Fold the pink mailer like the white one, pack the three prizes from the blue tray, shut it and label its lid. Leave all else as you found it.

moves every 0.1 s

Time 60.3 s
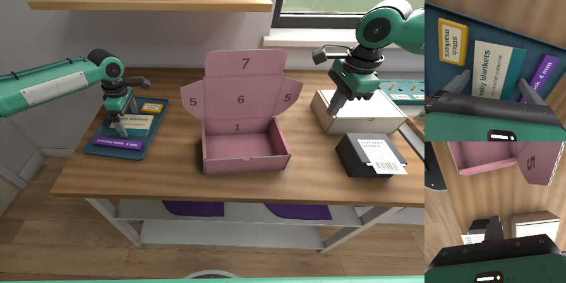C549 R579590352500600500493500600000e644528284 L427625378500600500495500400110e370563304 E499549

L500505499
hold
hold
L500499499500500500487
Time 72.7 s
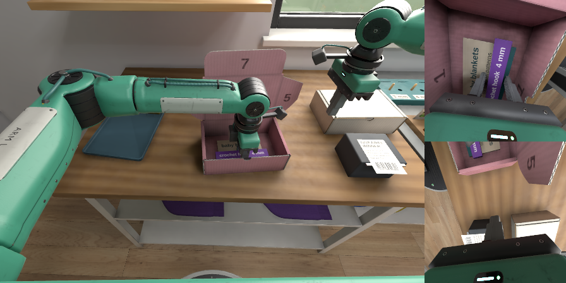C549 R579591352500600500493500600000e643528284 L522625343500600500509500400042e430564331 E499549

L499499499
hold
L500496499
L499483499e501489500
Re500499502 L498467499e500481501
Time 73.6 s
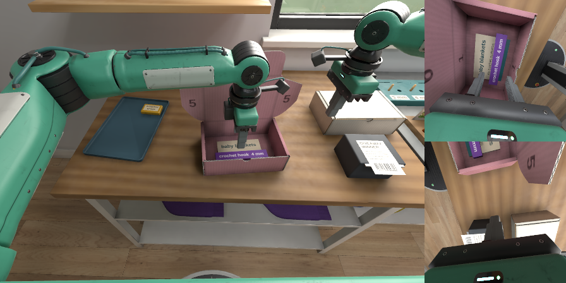C549 R579592352500600500493500600000e643528284 L515604343502600501507500400048e422553330 E499549

L436495501500503492500e430509483
L437498501499503492505e429512477
L438499500499503493500e433511472
L438499500500503493505e435509466
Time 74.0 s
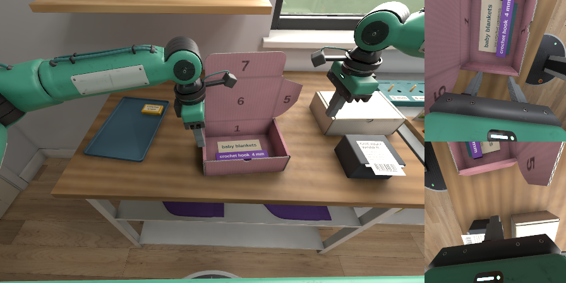C549 R579592352500600500493500600000e644528284 L489603343514599500503500400057e392557320 E499549

L437500502500503493500
L438500507500503493500
L444505520500504495500
L454510534500504496500
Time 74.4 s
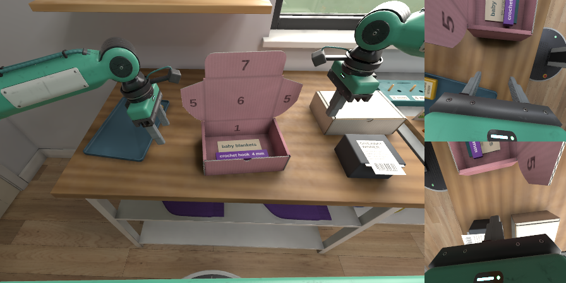C549 R579591352500600500493500600000e644528285 L463603348524597499498500400062e369561304 E499549

L466514547500504498500
L476516555500503500503e511505510
L482518558500503500500e519505517
L483517558501503500500e523505520
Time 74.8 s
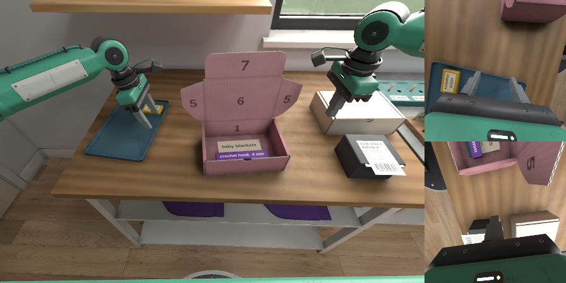C549 R579592352500600500493500600000e644528284 L451610370526596497492499400065e371565305 E499549

L482518558501503501500
L483516557501503501500
L486514549501503500500
L490511537501502500500
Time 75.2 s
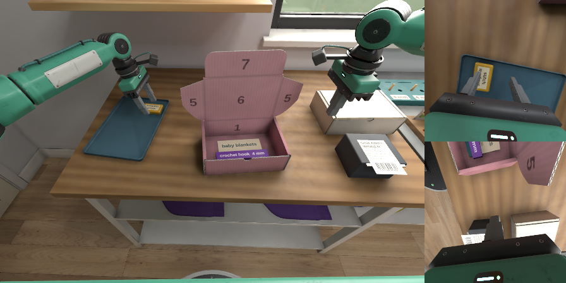C549 R579591352500600500493500600000e644528284 L443617393526596496487499401065e383567314 E499549

L495505520501501501500
hold
L501498500
L501499499
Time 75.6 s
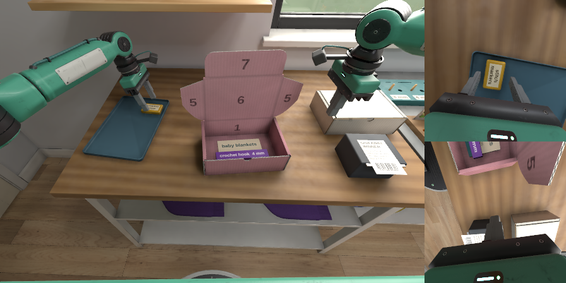C549 R579591352500600500493500600000e644528284 L441618399526597496486499401065e387567317 E499549

hold
hold
L501499499
L502499499
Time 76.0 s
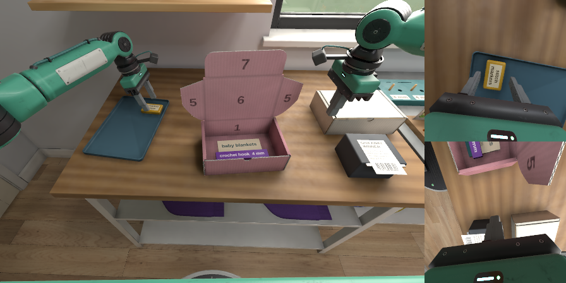C549 R579591352500600500493500600000e644528284 L442619399525597496487500401065e387567317 E499549

hold
hold
hold
L499508499
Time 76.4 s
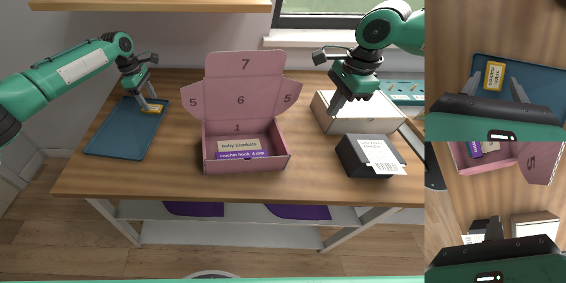C549 R579591352500600500493500600000e644528284 L442619399525597496487500401065e387567317 E499549

L499517499e504505502
L500518499
L500512500
L499507499
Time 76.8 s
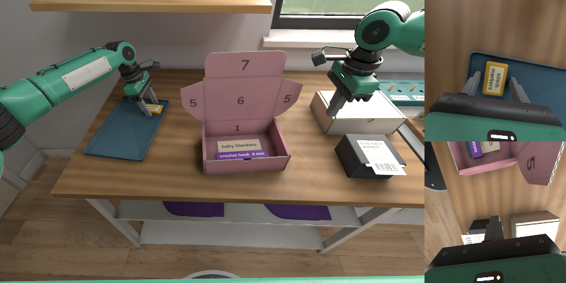C549 R579591352500600500493500600000e644528284 L442626399525597496486500401065e388570317 E499549

L499502499
hold
L499500499500501500480
hold
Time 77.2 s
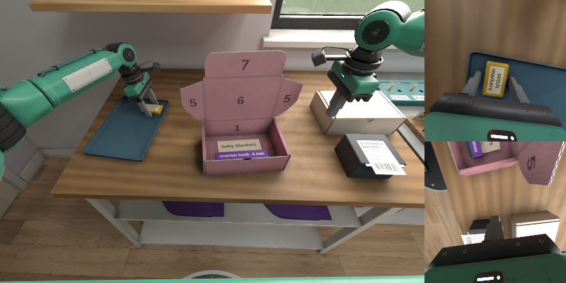C549 R579591352500600500493500600000e644528284 L442626399525597496486500401052e388570317 E499549

L500500499500500500500
hold
L500499499
L500493499500500500496
L500485499
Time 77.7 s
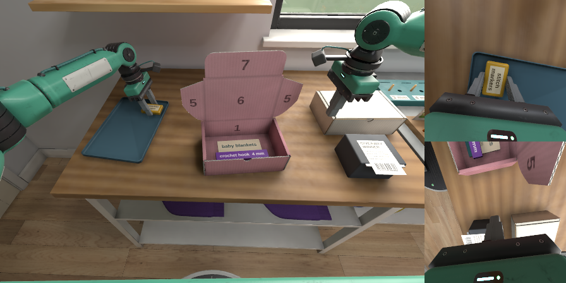C549 R579591352500600500493500600000e644528284 L442626399525597496486500401047e388570317 E499549

L499481499
L500482499
L500488499
hold
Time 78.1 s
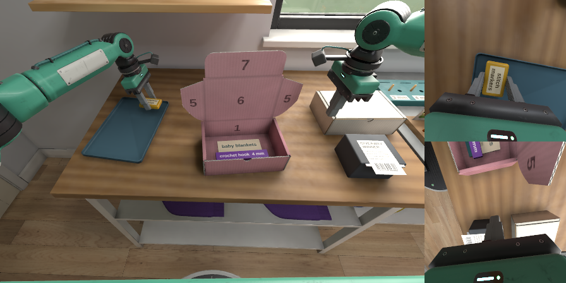C549 R579591352500600500493500600000e644528284 L442619399525597496486500401047e387567317 E499549

hold
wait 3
L499499498
hold
hold
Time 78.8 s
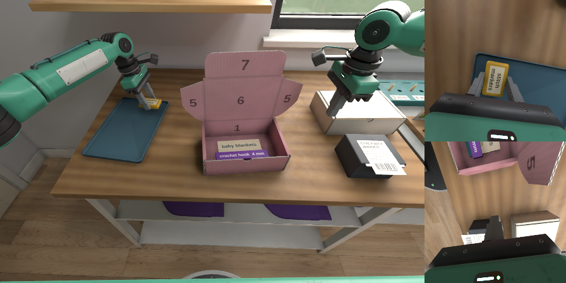C549 R579591352500600500493500600000e644528284 L442619399525597496486500401047e387568317 E499549

hold
L504495484500495500500
L508492467500489500500
L510488452500485500500e466497476
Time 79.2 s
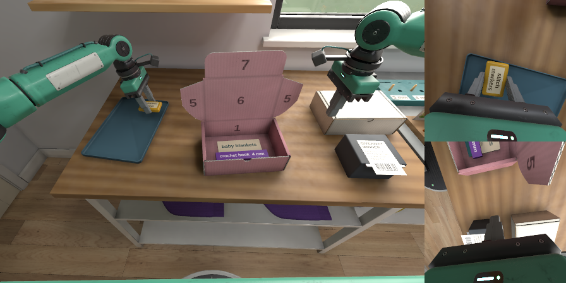C549 R579591352500600500493500600000e644528284 L444617390525597500497500400047e381568313 E499549

L513486442500482499500e465493474
L515485438500480499500
L515485437499480500500
L514485438499480500500
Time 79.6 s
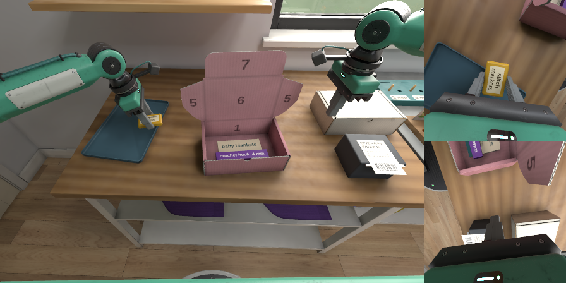C549 R579591352500600500493500600000e644528284 L451611364524597508526501403047e367565302 E499549

L514485438499480500500e481492481
L515485438499480499500e486490485
L516485437499479499500
L519486441499478500500
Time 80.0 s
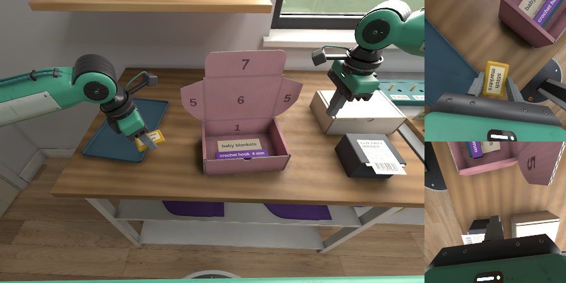C549 R579591352500600500493500600000e644528284 L458605338522596515554501416047e360561295 E499549

L526486448499476500500
L539490472499473500500
L551493498499471500500
L558497518499473500500e564494553
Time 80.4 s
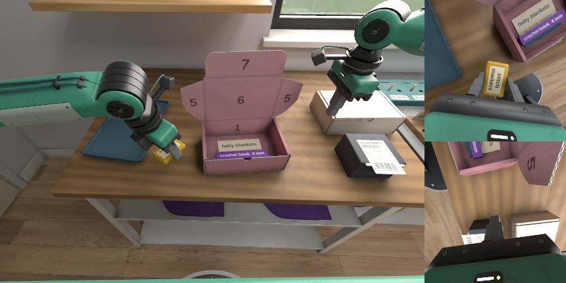C549 R579591352500600500493500600000e644528285 L475602330515597521582500443047e373558307 E499549

L557499528500475500500e564493545
L556499532501476500500
L555499532501476500500
L554500532501476500500
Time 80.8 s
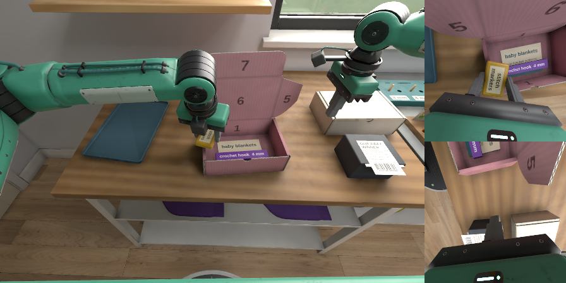C549 R579592352500600500493500600000e644528284 L500602344506597524597500476047e401556324 E499549

L554501532501476499500
L550507529501478499500e562502514
L543516525501481500500e554506509
L526529515501489500500e534513504
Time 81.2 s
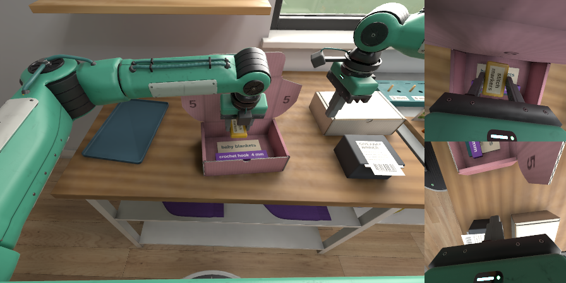C549 R579592352500600500493500600000e643528284 L520608356497597525600501506047e427557331 E499549

L509540506501496499500
L499538502
L498530499
L499520499
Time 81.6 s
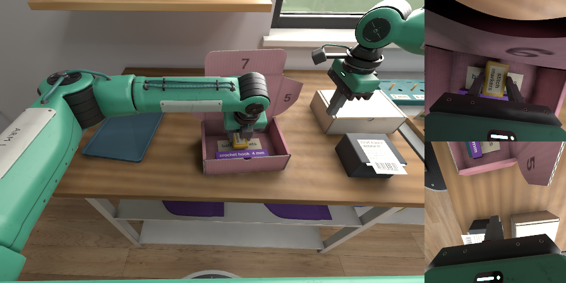C549 R579590352500600500493500600000e644528284 L521622357498597526600500508047e430564331 E499549

L500512499500500500513
L499505499
hold
hold
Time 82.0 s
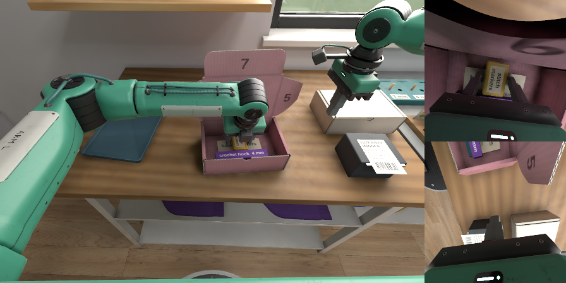C549 R579591352500600500493500600000e644528284 L521624357498597526600500508060e430567331 E499549

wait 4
L499499500
hold
hold
hold
R499498499e499496502 L499498499e501497500
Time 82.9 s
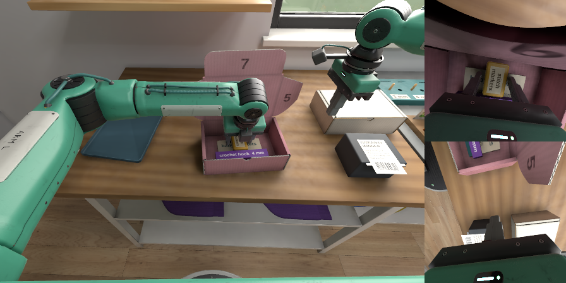C549 R579591352500600500493500600000e643528284 L521624357498597526600500508060e430567331 E499549

R499494499e499493502 L499494499e501494500
R499489498e499489502 L499489499e501490500
R499484498e499485502 L499484499e501486500
R499479499e499481502 L499479499e501481500
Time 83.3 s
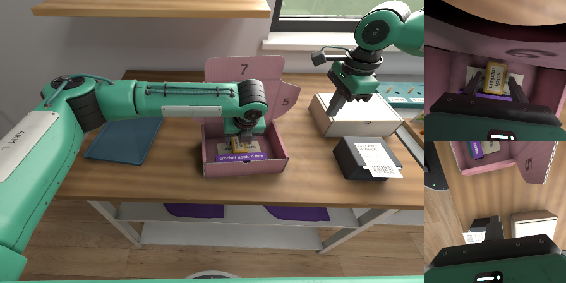C549 R579591352500600500493500600000e643528284 L521625357498597526600500508060e430567331 E499549

R499475499e499479502 L499475499e501479500
R499471499e499477501 L499472499e501477500
R499473499e499478501 L499474499e501478500
R499478499e499480502 L499478499e501480500
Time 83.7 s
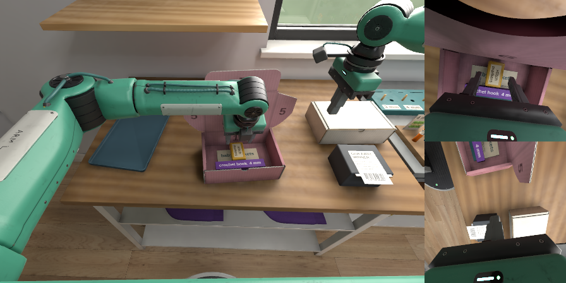C549 R579589352500600500493500600000e643528284 L521623357498597526600500508060e430566331 E499549

R499479499e499480502 L499479499e501480500
R499479499e499480502 L499480499e501481500
R499479499e499480502 L499479499e501481500
R499478499e499479502 L499478499e501480500
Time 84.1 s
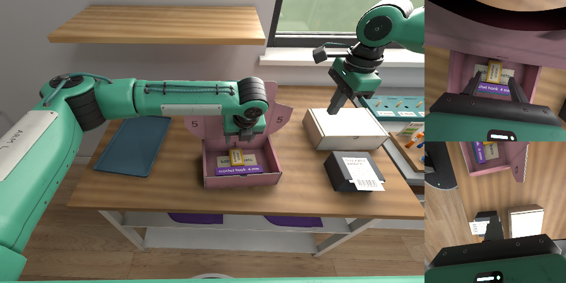C549 R579590352500600500493500600000e643528284 L520623357498597526600500508060e430566331 E499549

R499478499e499479502 L499478499e501480500
R499478499e499479502 L499479499e501480500
R499478499e499479502 L499478499e501480500
R499477499e499479502 L499477499e501479500
